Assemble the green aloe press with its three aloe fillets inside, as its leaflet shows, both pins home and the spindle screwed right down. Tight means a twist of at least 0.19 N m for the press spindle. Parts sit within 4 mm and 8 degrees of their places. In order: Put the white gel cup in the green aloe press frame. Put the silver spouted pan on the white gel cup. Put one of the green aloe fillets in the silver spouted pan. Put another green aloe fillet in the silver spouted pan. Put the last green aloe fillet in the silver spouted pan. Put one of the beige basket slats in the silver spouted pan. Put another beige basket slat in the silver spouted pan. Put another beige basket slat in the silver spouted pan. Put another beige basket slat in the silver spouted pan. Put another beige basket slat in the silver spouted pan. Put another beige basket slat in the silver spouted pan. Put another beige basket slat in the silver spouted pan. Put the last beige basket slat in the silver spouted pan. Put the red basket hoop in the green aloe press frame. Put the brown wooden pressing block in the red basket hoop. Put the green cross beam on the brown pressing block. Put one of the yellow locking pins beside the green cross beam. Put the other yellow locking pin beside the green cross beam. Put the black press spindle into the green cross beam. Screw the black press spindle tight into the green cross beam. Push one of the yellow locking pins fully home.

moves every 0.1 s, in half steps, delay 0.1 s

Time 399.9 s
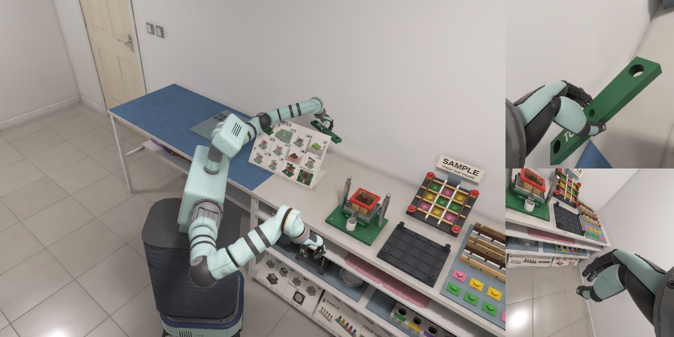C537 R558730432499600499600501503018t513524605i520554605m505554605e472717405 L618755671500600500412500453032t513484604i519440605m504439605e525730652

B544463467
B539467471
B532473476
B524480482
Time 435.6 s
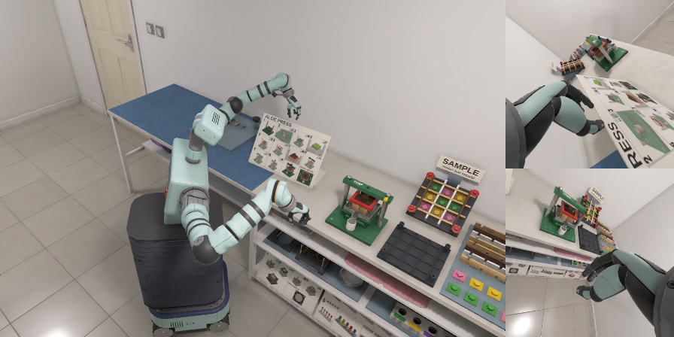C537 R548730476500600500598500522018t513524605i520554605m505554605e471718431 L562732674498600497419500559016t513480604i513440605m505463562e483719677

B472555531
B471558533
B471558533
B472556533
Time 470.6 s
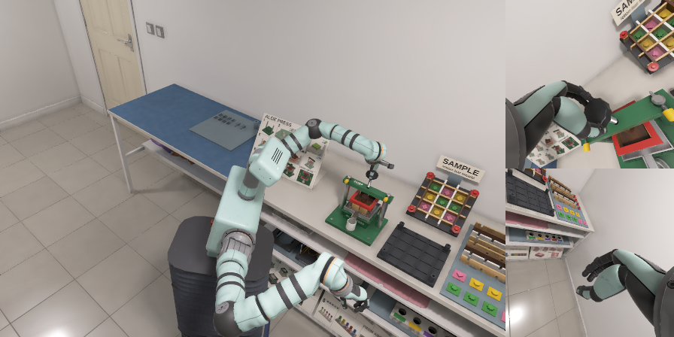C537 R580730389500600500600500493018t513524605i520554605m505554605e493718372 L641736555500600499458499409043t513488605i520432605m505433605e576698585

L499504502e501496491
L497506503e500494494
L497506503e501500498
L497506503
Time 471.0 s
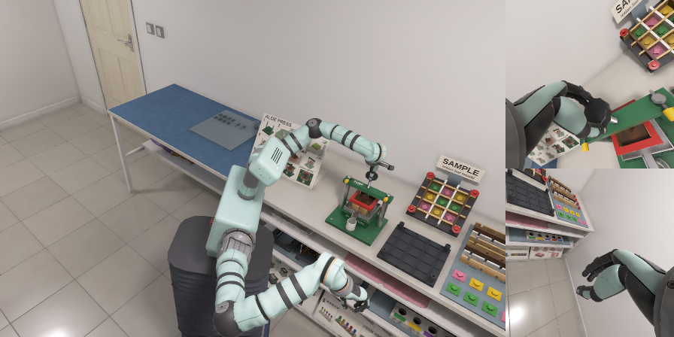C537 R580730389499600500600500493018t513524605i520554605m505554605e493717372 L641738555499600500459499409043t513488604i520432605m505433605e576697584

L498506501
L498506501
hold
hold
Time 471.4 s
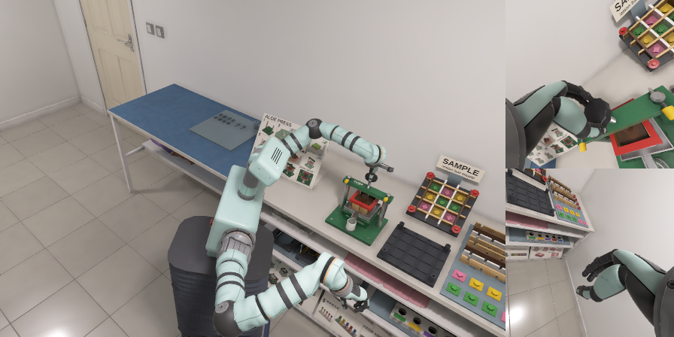C537 R580730389499600500600501493018t513524605i520554605m505554605e493717372 L642740555499600500459499409043t513488604i520432605m505433605e576697584

hold
L497508503499502498500
L497518503
L497522505
L497522503
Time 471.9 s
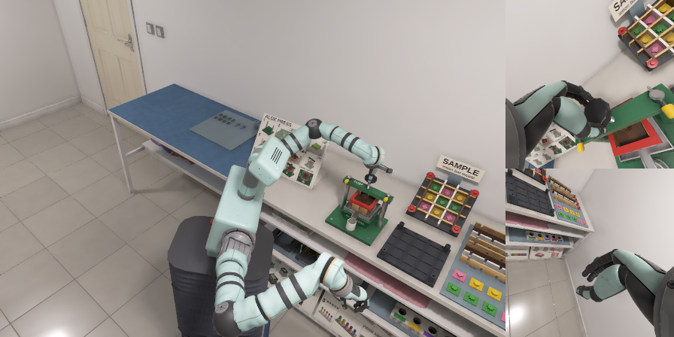C537 R580730389500600500600500493018t513524605i520554605m505554605e493718372 L641742555500600500458500409043t513488604i520432605m505433605e576698585

L497518503
L499512502
L498508501
L496504501
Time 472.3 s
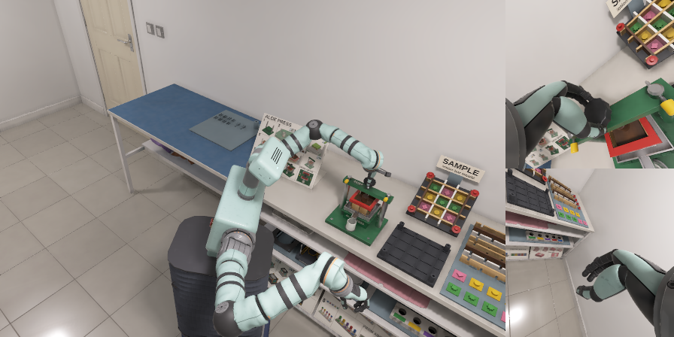C537 R580730389500600500600500493018t513524605i520554605m505554605e493718372 L641747555500600500458500409043t513488604i520432605m505433605e577700586

Lt502475494m500510497
L499502502
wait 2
L499502502498546501500t502473493i498516497m500511497
L499502502498592501500
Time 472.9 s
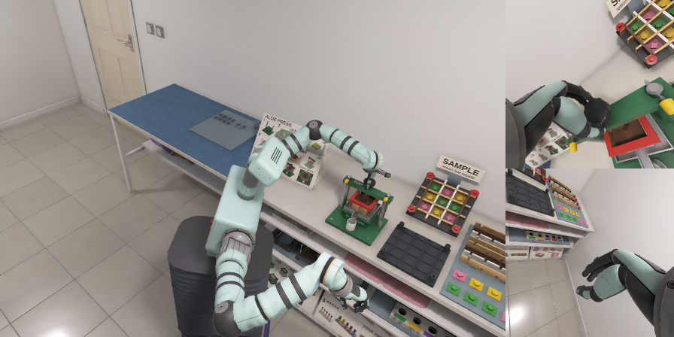C537 R580730389500600500600500493018t513524605i520554605m505554605e493717372 L641747555500600500458500409043t513488604i520432605m505433605e577700586

L497502505500610500500
L497502503500612500500
L496502501500610500500
L496502501498610501500
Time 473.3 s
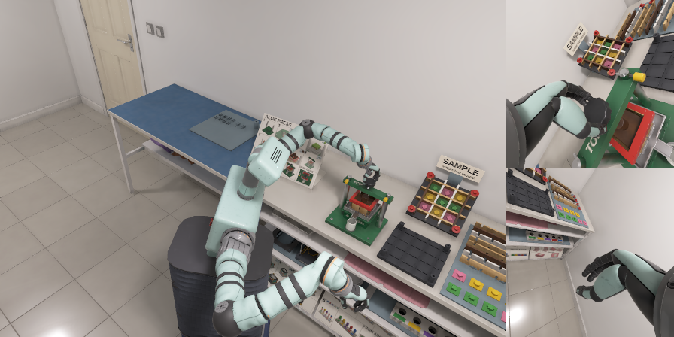C537 R580730390500600500600500493018t513524605i520554605m505554605e493717372 L641747555500600500407500463043t513488604i520431605m505433605e571710604

L496502501498612501500
L496502501499612498500
L496502501499610498500t501473493i498519497m501514497
L496502501498610501500t502473493
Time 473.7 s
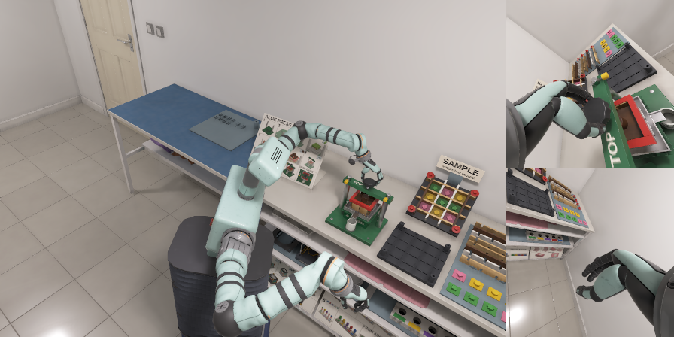C537 R580730389499600500600500493018t513524605i520554605m505554605e493717372 L642748555500600500410500544043t512487604i520431605m505432605e566718613

L496502501500610500500
L496502501500608500500
L494502502500598500500t504474494
L494502500500586500500
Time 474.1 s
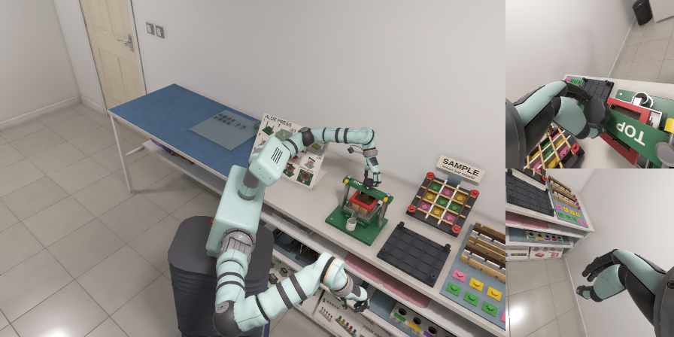C537 R580730389500600500600500493018t513524605i520554605m505554605e493718372 L642748555500600500470500595043t510487604i520431605m505431605e574724607

L494500502500570500500e555526427
L494502502502540499500t507474494i498517497m500514497
hold
L493502504
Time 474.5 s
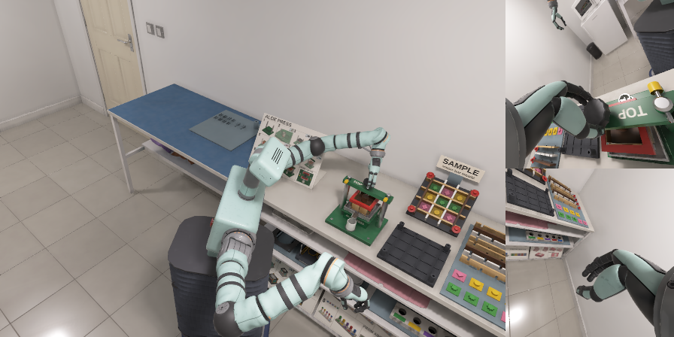C537 R580730389499600500600501493018t513524605i520554605m505554605e493718372 L642748555501600499519501598043t509488604i520432605m505432605e582728595

Lt507474494i499515498m501512498
L495502504t505483498i499510499m501508499
L497500503t501496500i500502500m500502500
L498500501501488502500t500501500i500499500m500499500
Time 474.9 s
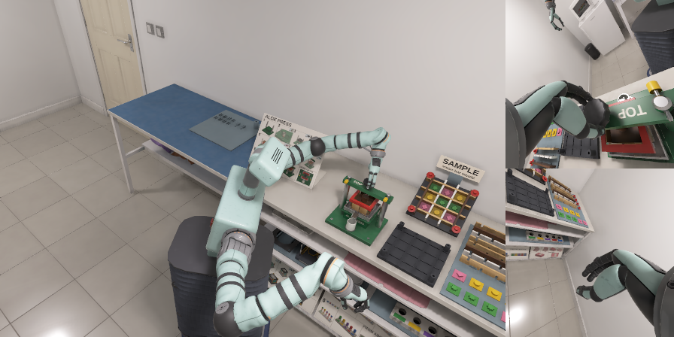C537 R580730389500600500600500493018t513524605i520554605m505554605e493718372 L642748555501600500520500598044t509488604i519432605m505432605e583728595

L499500502501450502500t500501500i500499500
L499500502500416500500t500501500i500498500m500498500
L497498503499402498500t501502500i499498500m500498500
L497496503498398499500t502508500i500493500m500493500
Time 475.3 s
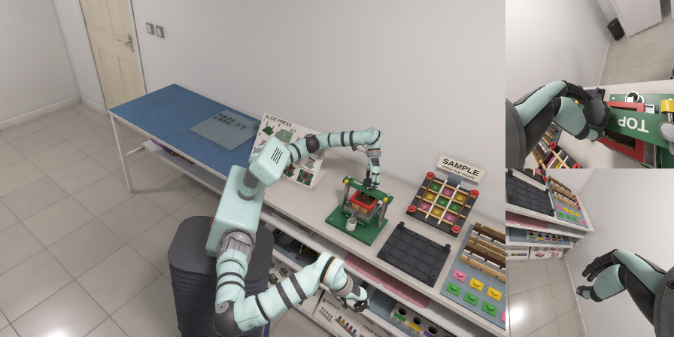C537 R580730389500600500600500493018t513524605i520554605m505554605e493718372 L642748555499600501476499597049t509491604i520429605m505430605e578729603

L498496501498398499500t503509500i500490500m500491500
L498496499498398499500t503506500i500493500m500494500
L498496499498398499500i500499500m500499500
L498496501498400499500t501500500i500503500
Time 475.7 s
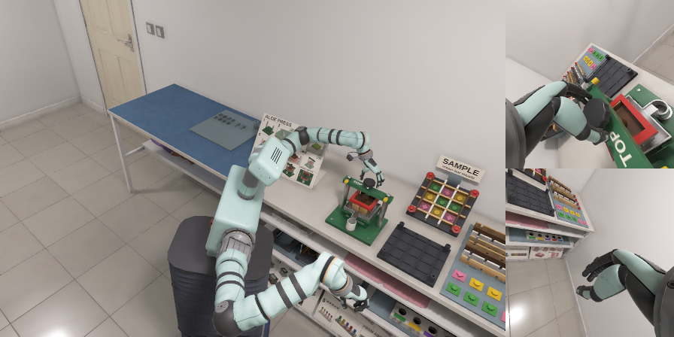C537 R580730389499600500600500493018t513524605i520554605m505554605e493717372 L642748555499600500415499552065t512498604i519420605m505422605e569725613

L498496501499400498500
L498496501499400498500
L498496499500398500500
L498496499500398500500
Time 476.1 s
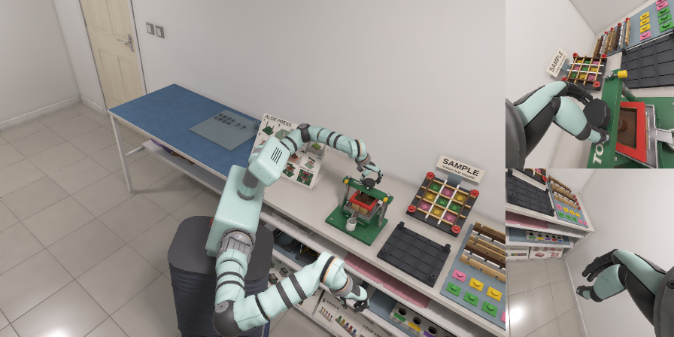C537 R580730389499600500600500493018t513524605i520554605m505554605e493717372 L642748555500600498402500478063t512498604i520423605m505423605e570719609

L498496501502400499500
L498496501502400501500
L498496499502400501500e528442406
L498496499502402501500e517428390
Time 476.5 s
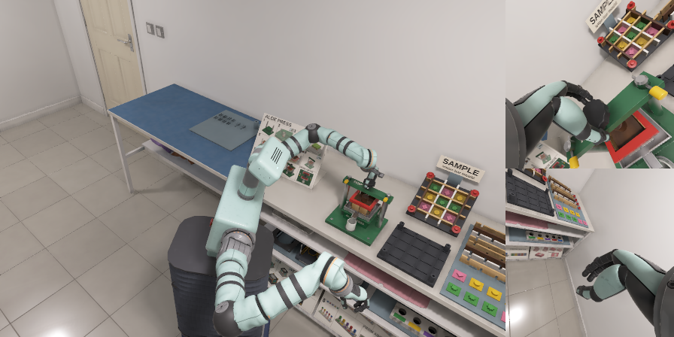C537 R580730389499600500600500493018t513524605i520554605m505554605e493717372 L642748555501600498445499417062t512498604i520423605m505423605e578710594

L496496501502408501500e507428379
L496494501501416502500e498436365
L499488502499442498500
hold
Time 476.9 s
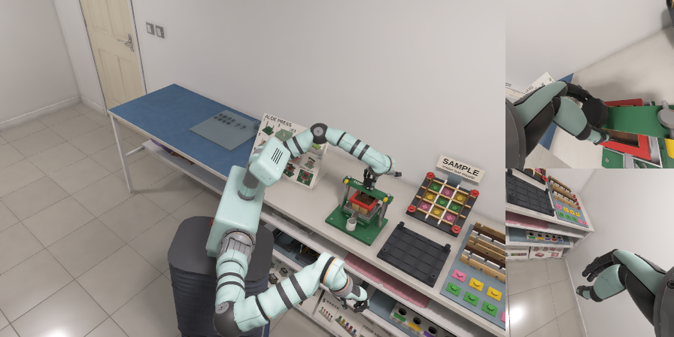C537 R580730389500600500600500493018t513524605i520554605m505554605e493718372 L642748554501600499508499400062t512498604i520423605m505423605e578695569

hold
hold
hold
hold
